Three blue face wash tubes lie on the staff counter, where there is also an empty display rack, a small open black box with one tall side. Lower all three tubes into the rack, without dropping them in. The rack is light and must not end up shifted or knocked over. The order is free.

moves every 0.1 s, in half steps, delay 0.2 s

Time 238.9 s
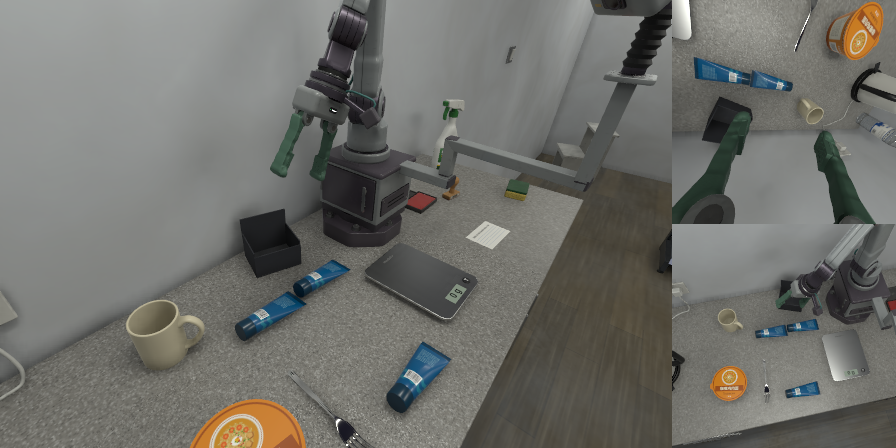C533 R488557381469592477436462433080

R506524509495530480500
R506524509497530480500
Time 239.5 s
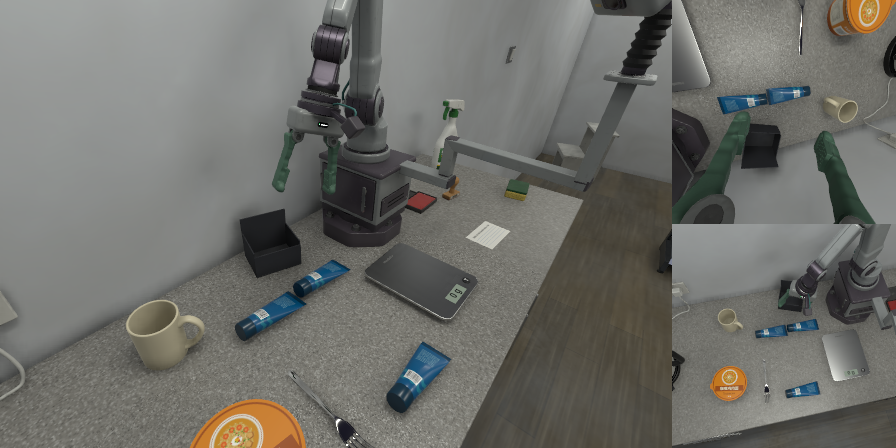C533 R490566384483597481411477462080

R507530507499532484500
R508532509499532484500
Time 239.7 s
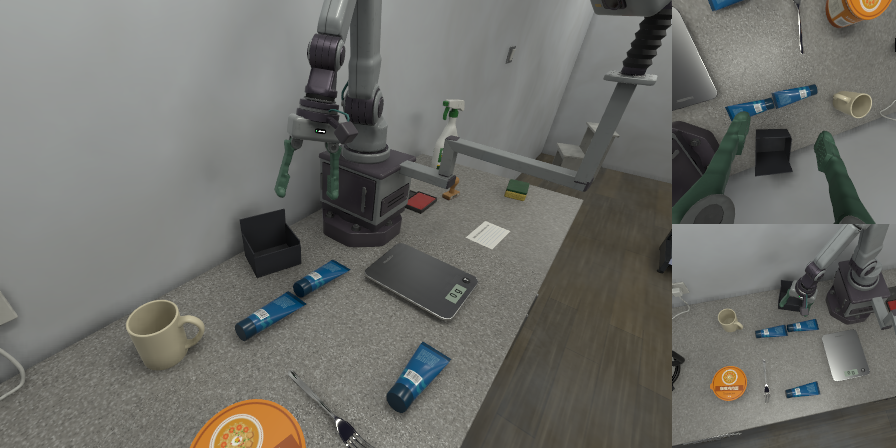C533 R491569385487597481405483473080

R507534510499532484500
R506536509500534486500
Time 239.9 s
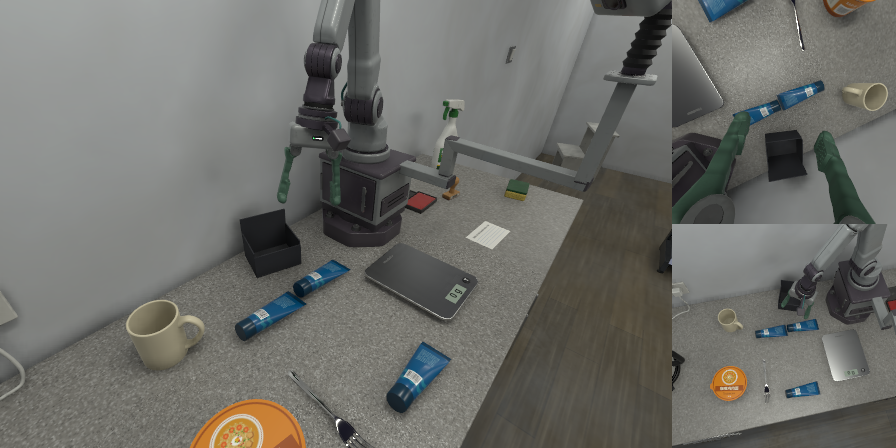C533 R492572386491598482402488485080

R506538509500534489500
R506540511502534490500
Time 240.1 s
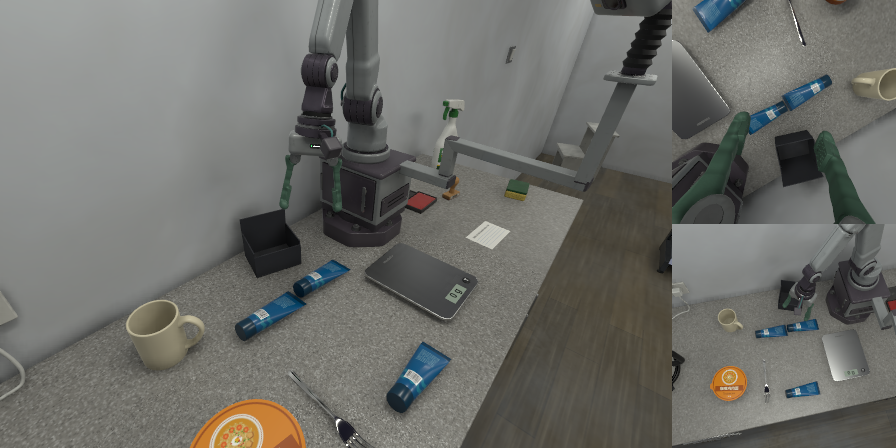C533 R493577387495598483400495501080

R504544513503536492500
R506546511503536494500
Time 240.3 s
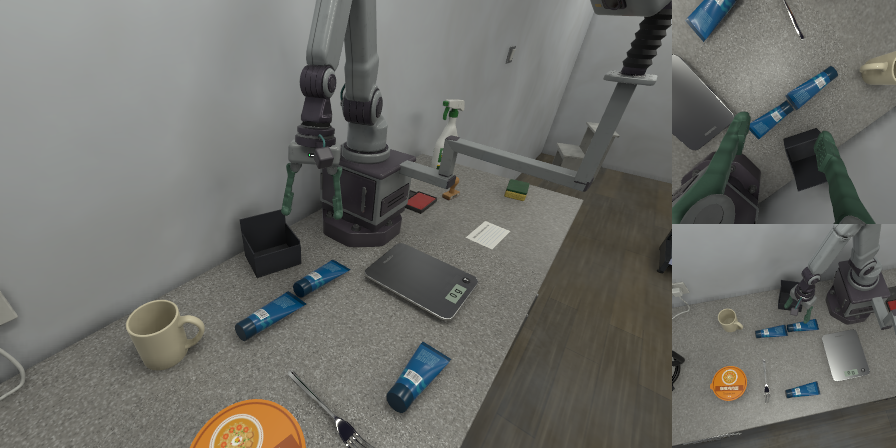C533 R493581388496599484401498511080

R507546513503536494500
R507548513503536494500
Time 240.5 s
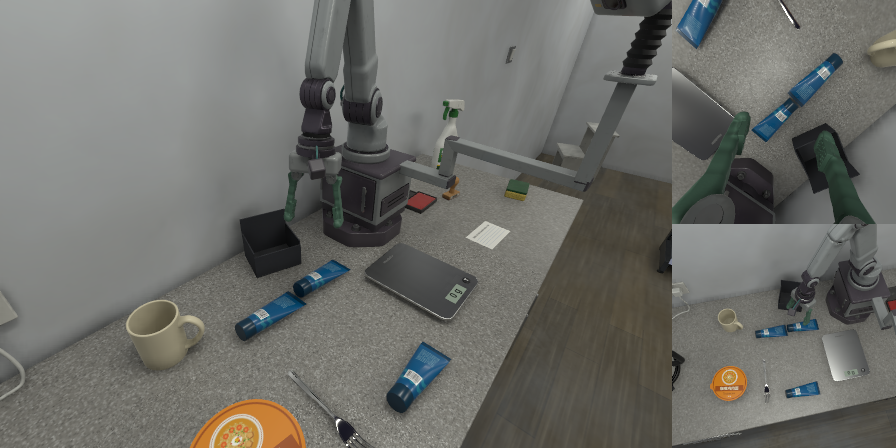C533 R494587390496599486404500528080

R504550513503536497500
R503548511504534499500
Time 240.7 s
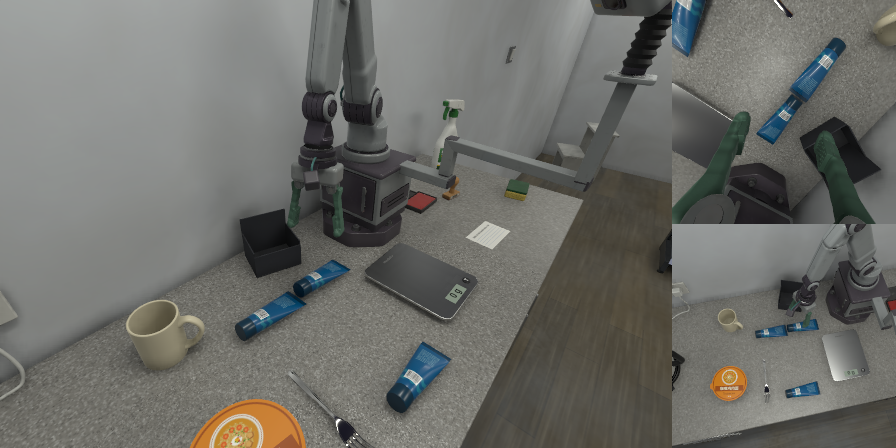C533 R495591391497599487408502538080

R504548510504530499500
R503548509503526500500
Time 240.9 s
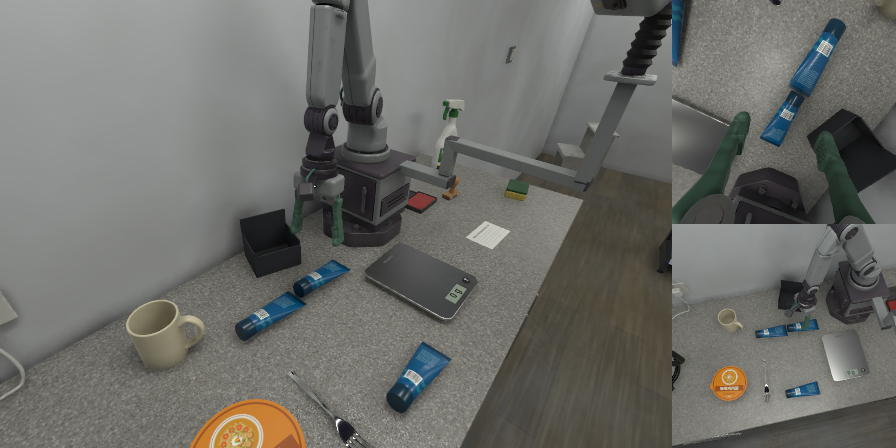C533 R495596392496599489414502550080

R500548508503520500500
R500542506503514500500
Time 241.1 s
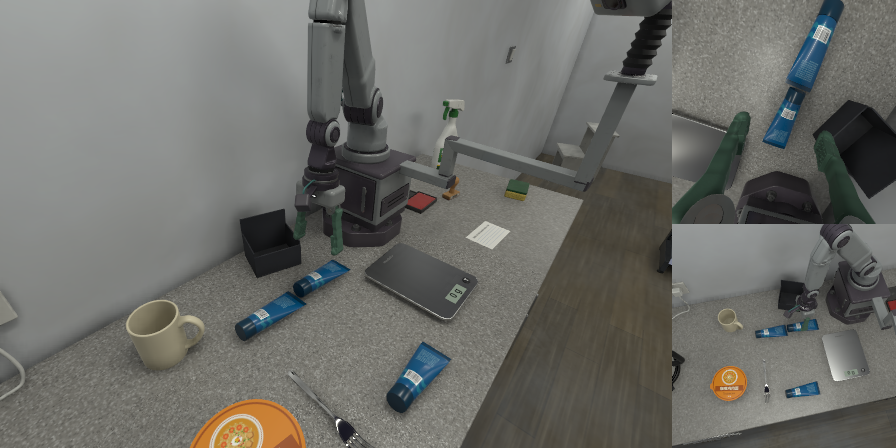C533 R495602393495599491419501559080

R501532501
R501518501500502500500
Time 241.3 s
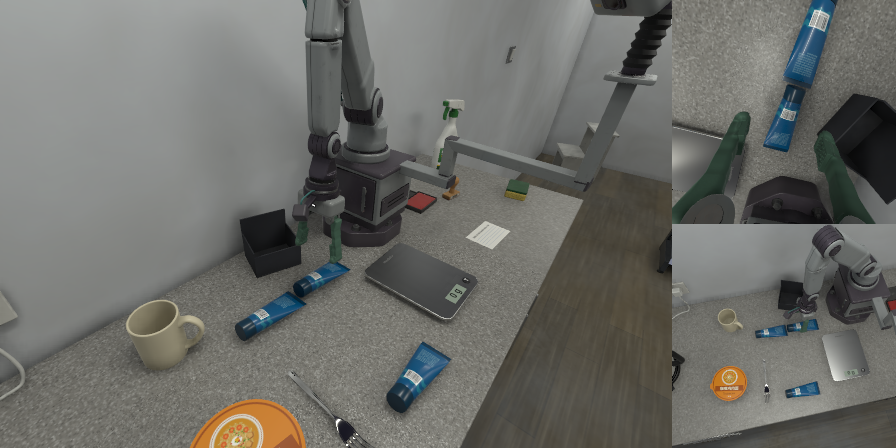C533 R495608393495600493423501564080

hold
R500500500
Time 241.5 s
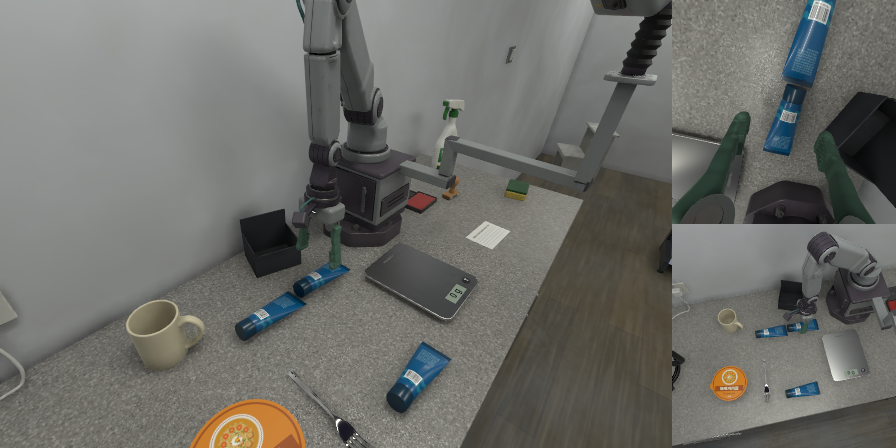C533 R495609393495600493423501564080

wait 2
R501506504
R506516511499500501500
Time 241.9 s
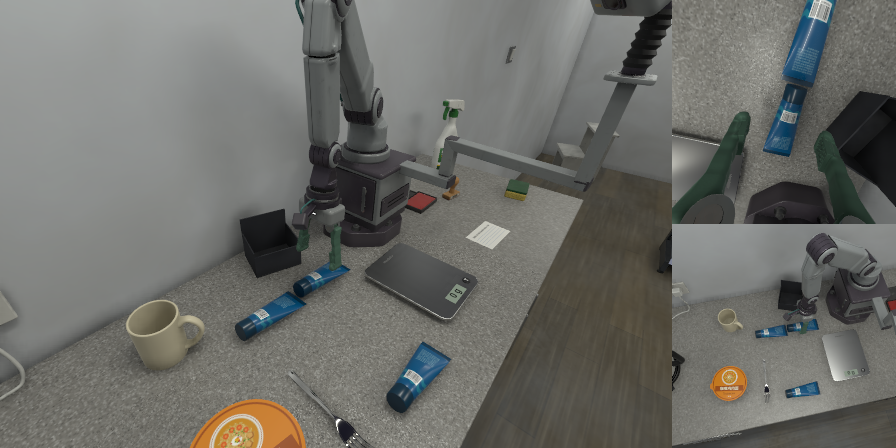C533 R495609393495600493423501564080

R506532514
R506548509496502504500
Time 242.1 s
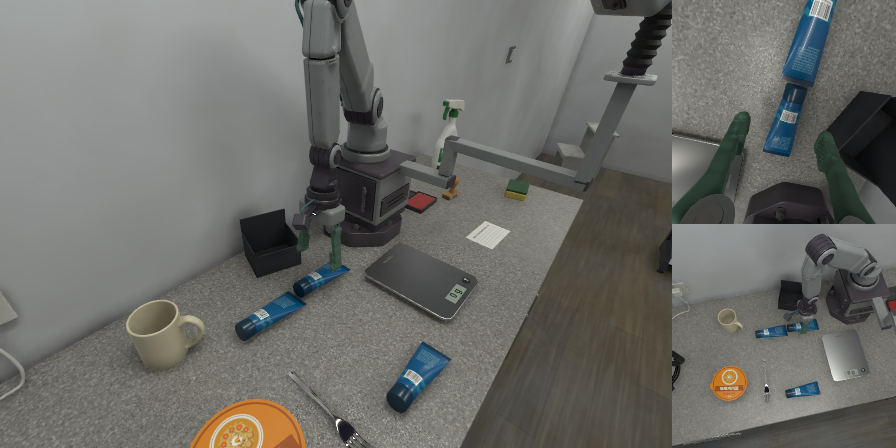C533 R496611395494600492423501564080

R507556513
R508552523501500501500
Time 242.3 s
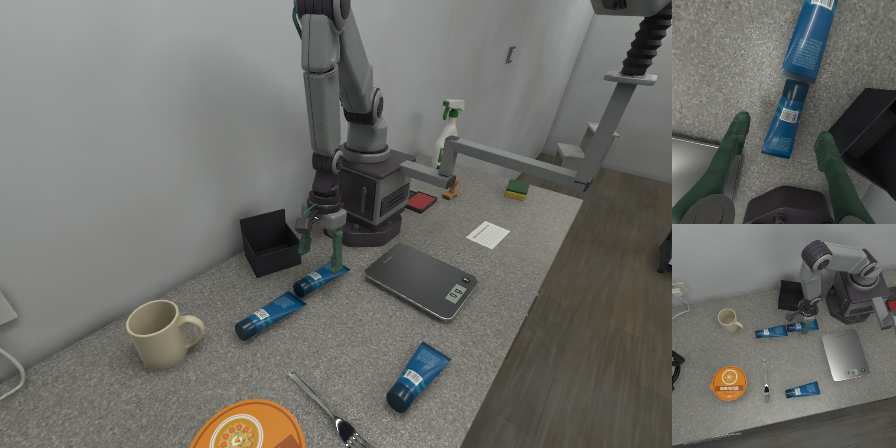C533 R496616395493599491424501565080

R507542524504500499500
R507532518504500499500
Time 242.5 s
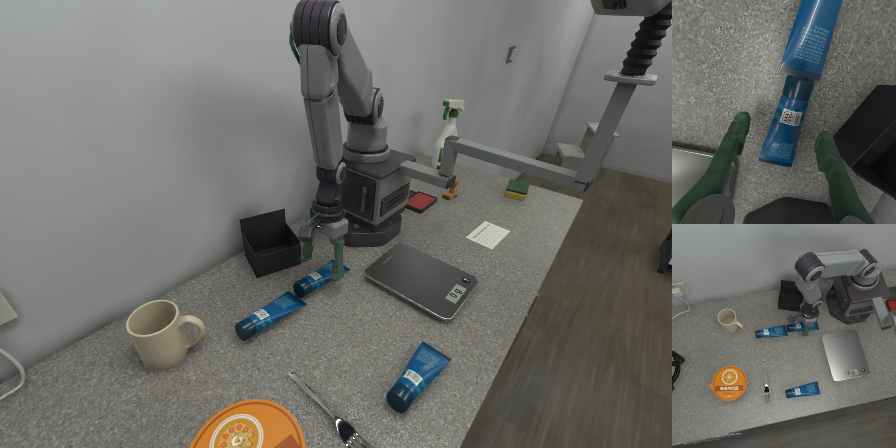C533 R497622398493599491424500565080

R504526510
R501520504501500499460
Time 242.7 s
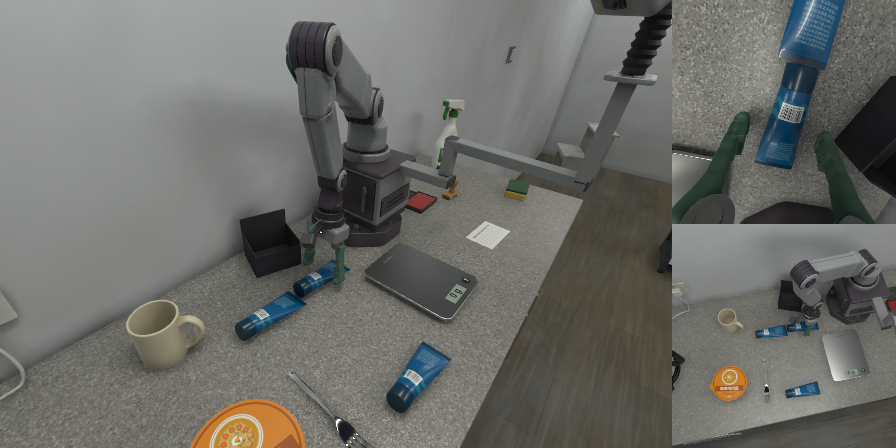C533 R498626400493599493424500565080

R500512500501500499460
R500506500500500500460
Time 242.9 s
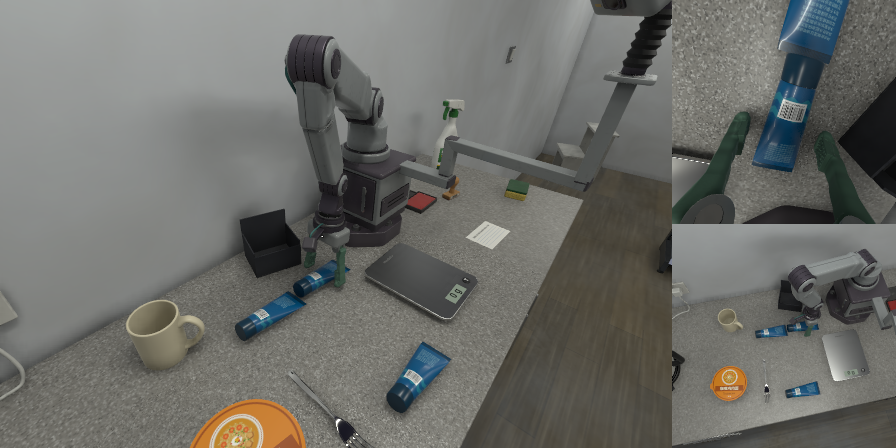C533 R498628400494600493424500565080

hold
hold
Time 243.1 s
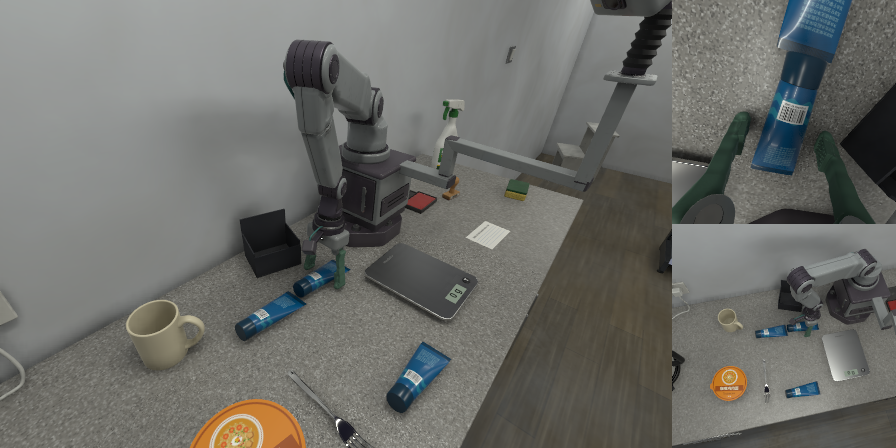C533 R498629400494600493424500565080

hold
R500500500500500500460
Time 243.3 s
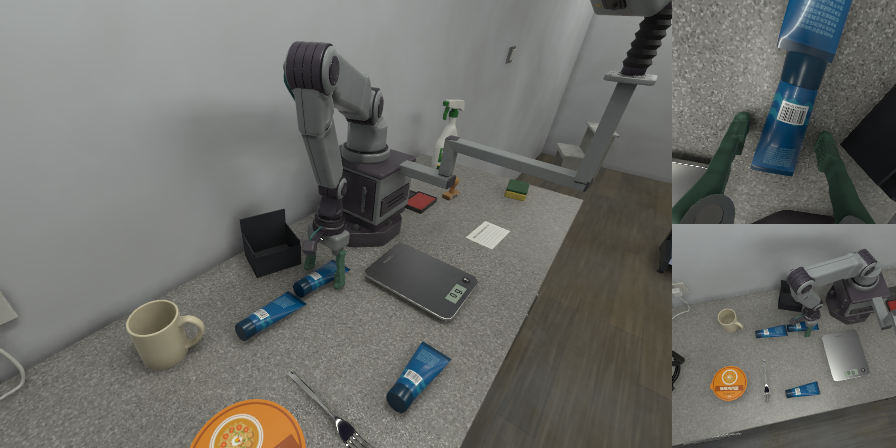C533 R498629400494600493424500565067

R500500500500500500460
R500500500500500500490
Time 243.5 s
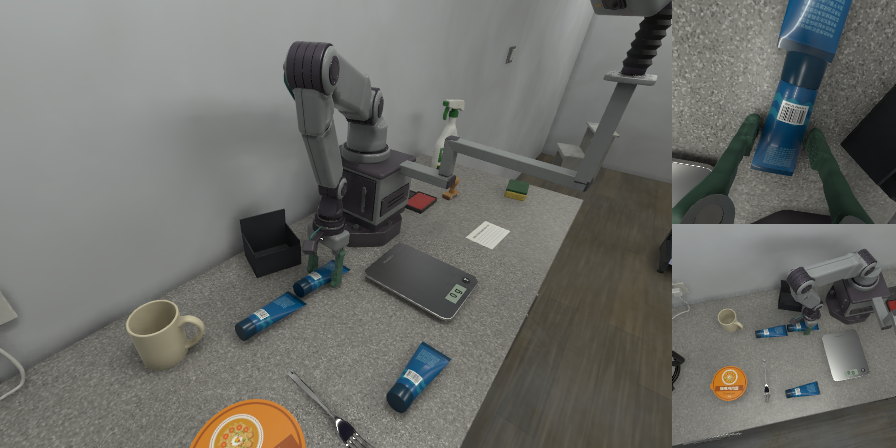C533 R498629400494600493424500565049

R500500500500500500490
R500500500500500500490
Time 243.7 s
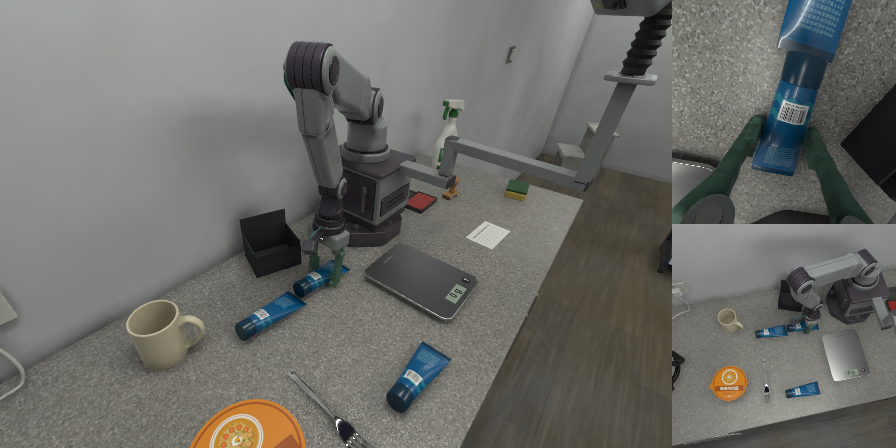C533 R498629400494600493424500565048

hold
hold
R499488499
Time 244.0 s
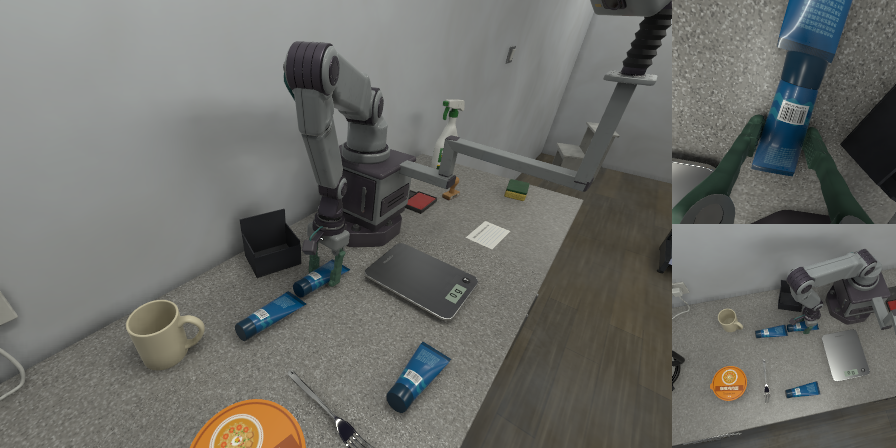C533 R498629400494600493424500565048

R497472497
R496456487499498499500
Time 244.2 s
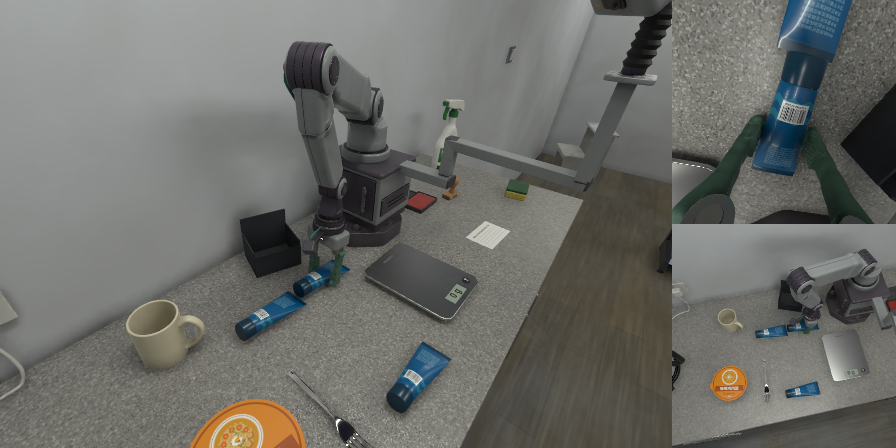C533 R498628400494600493424500565048

R495444474499496499500
R497444480506492494500
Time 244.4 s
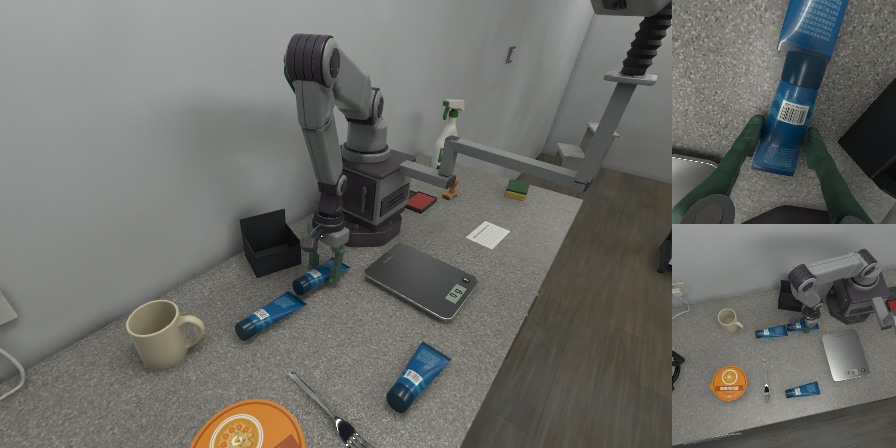C533 R498625400494600493424500565048

R503452497514486489500
R506460514523482486500
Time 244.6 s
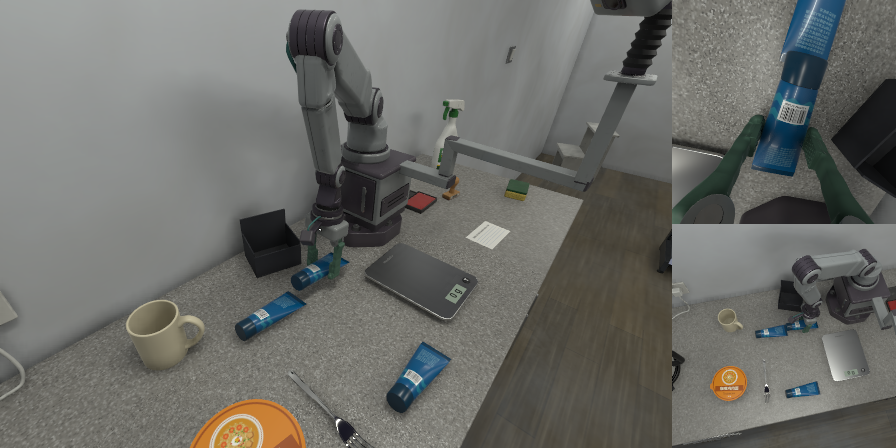C533 R497618397495600493422500563048

R505464526528482486500
R505466528530484488500
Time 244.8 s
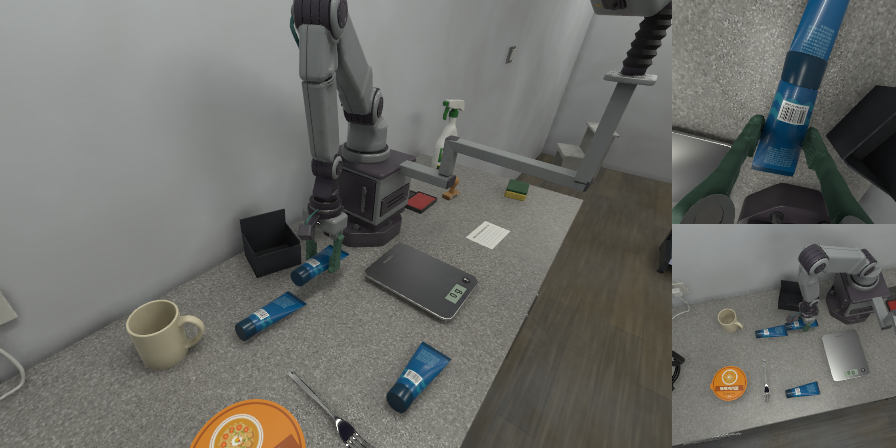C533 R498613398500600500419500558048

R504466530530484488500
R504468530530482488500
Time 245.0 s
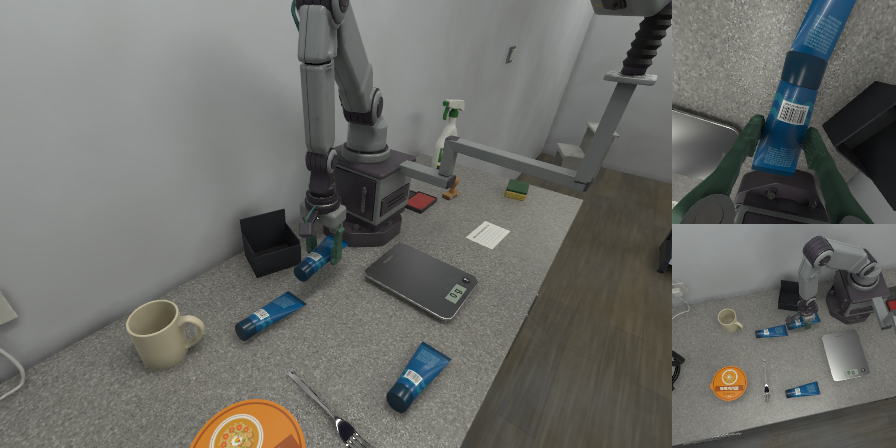C533 R498609401505599514414497551048

R502470531531482489500
R498470533531480492500
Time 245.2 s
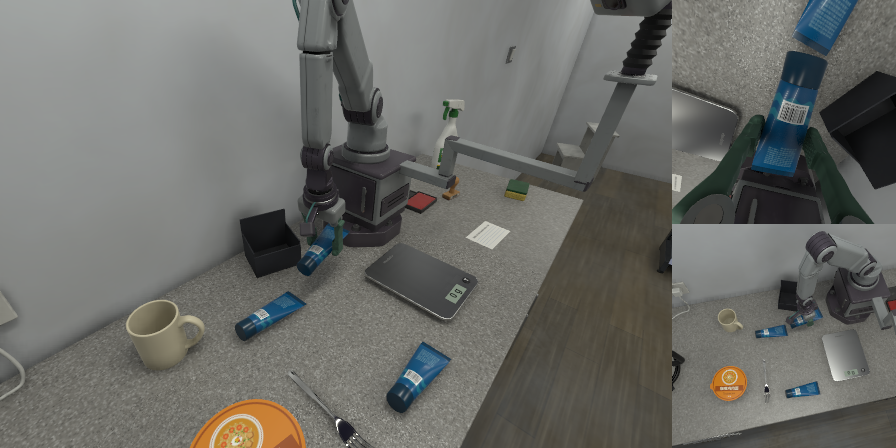C533 R499605405508596526411496545048

R493472532531480495500
R487474530531480498500
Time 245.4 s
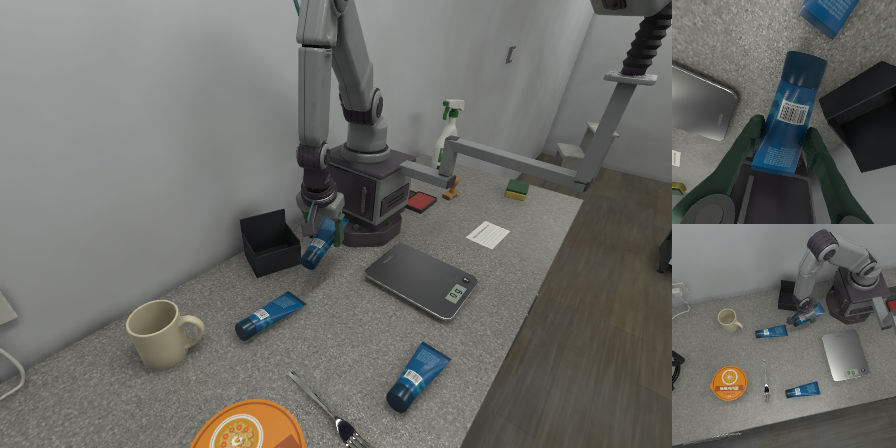C533 R499603407509593535408494539048

R484476527531478500500
R481476527531478500500
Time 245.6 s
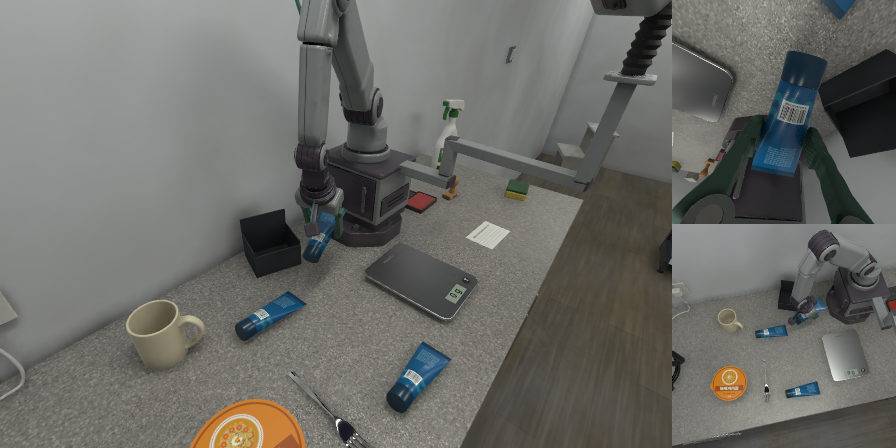C533 R497599411507589546405491531048

R479478524530478502500
R476478521530478502500
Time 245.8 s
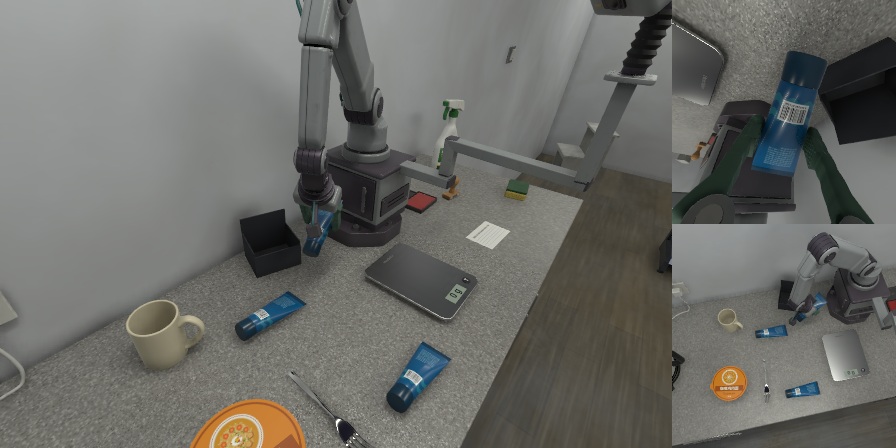C533 R495597414503583556403488522048

R474478520531478503500
R474480517531478503500
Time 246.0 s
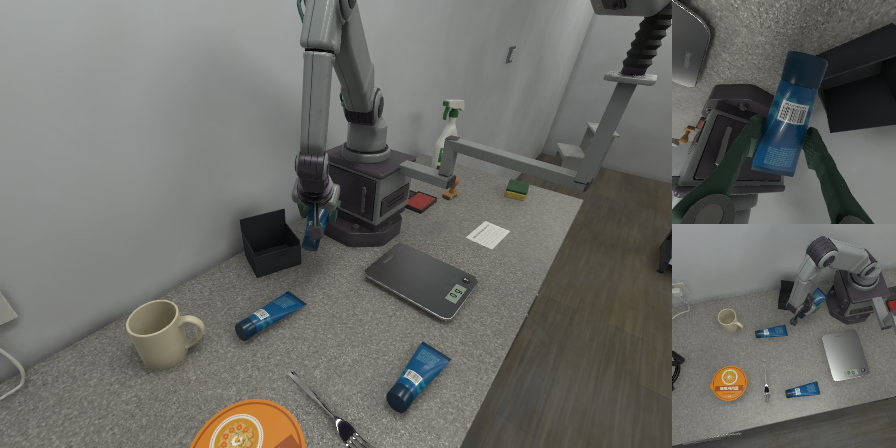C533 R492594417496574568402485510048

R474482514531478503500
R473484512531480503500
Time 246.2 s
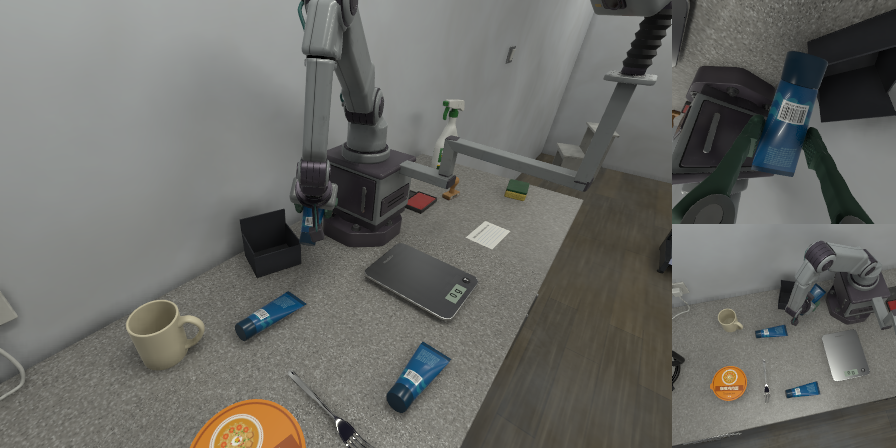C533 R490592418491567573401483503048

R470488510528480503500
R470490507528478503500
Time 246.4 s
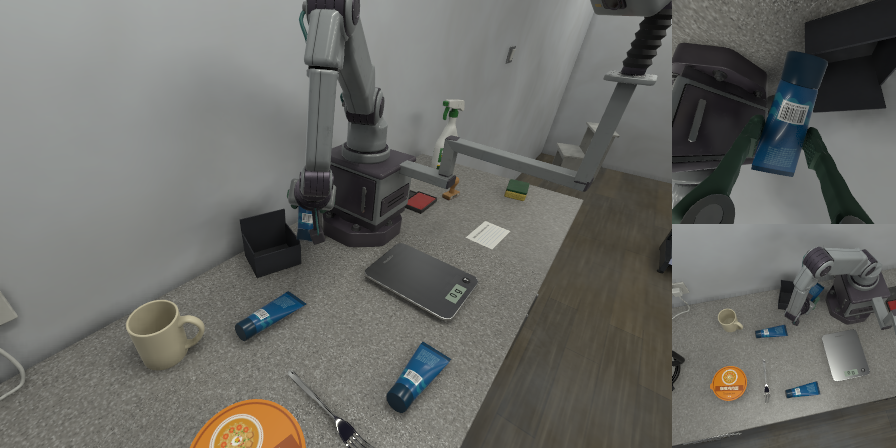C533 R487590420484558580402483492048

R467492504531478503500
R467494501531480503500
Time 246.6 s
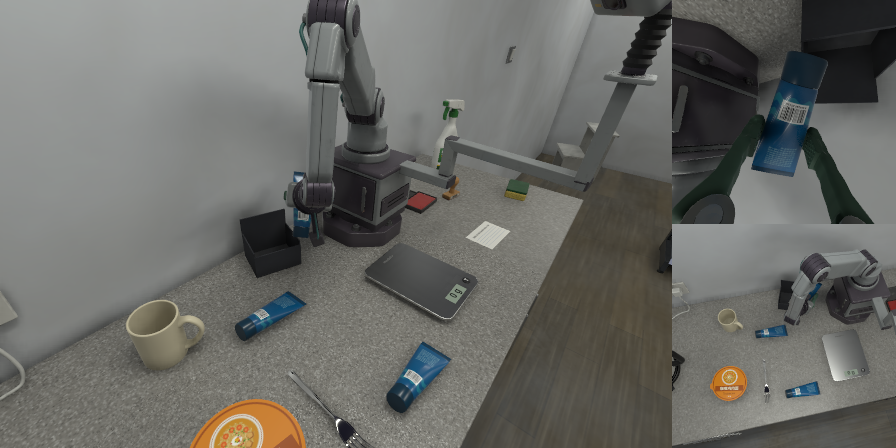C533 R483589420477549584403483483048

R467496501531480503500
R466496500533480502500
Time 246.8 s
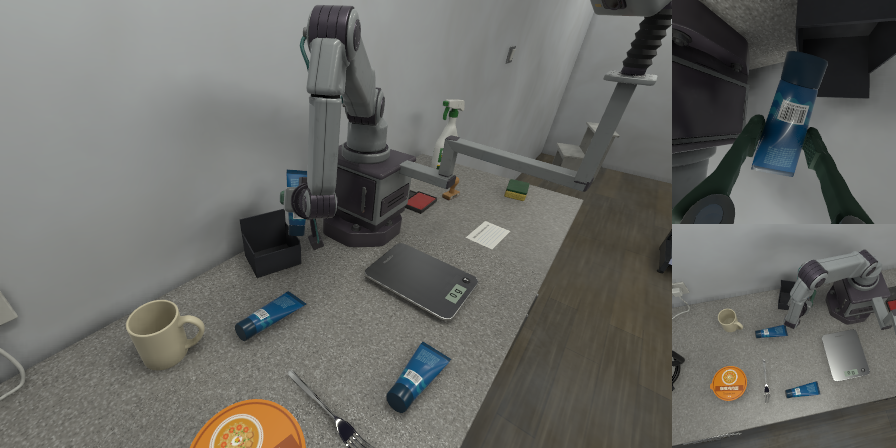C533 R480588421469538587405484473048

R465498495531480500500
R466500494530480502500
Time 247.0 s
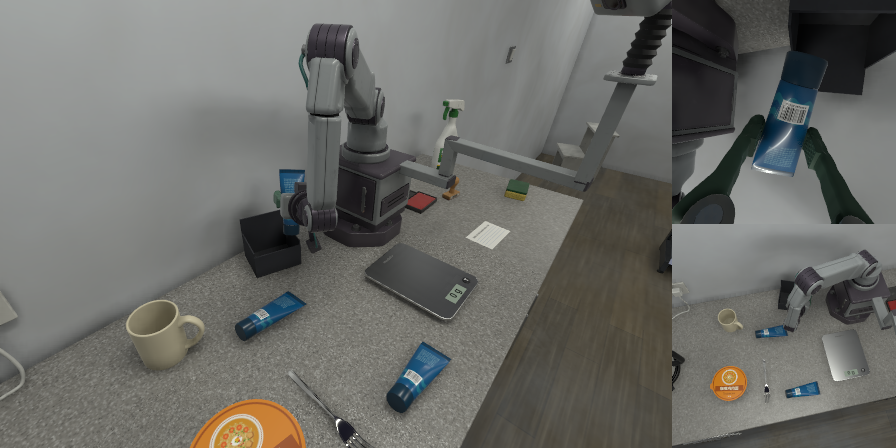C533 R476587421462527589407487465048

R472500494528482503500
R475500494524486502500
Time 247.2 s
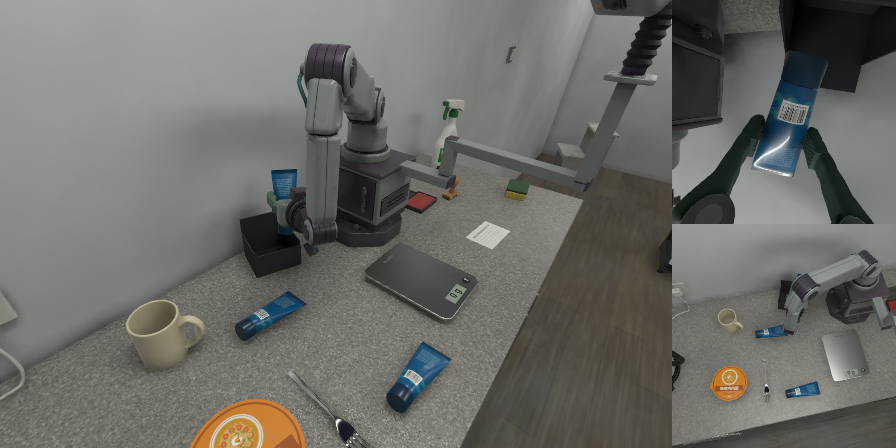C533 R472587420456516588410491457048

R477500494520488500500
R484500496516490502500
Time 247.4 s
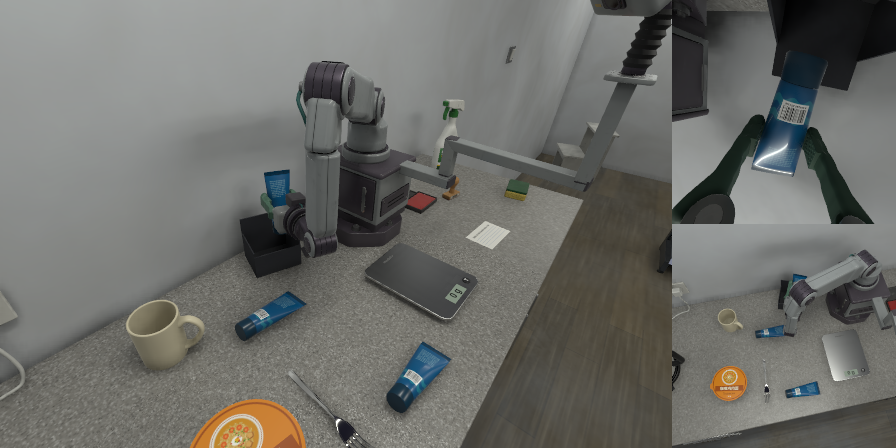C533 R469587419450507586413495450048

R489500497510494502500
R493500499506496500500
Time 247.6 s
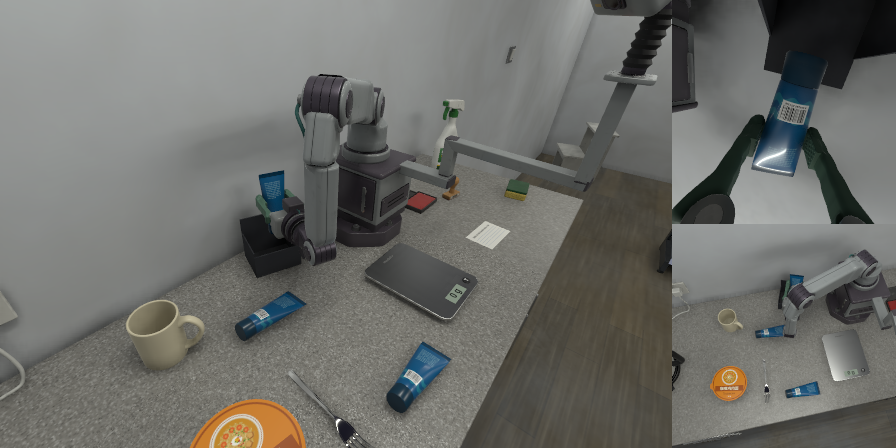C533 R467587418446499584416499446048

R497500500
hold
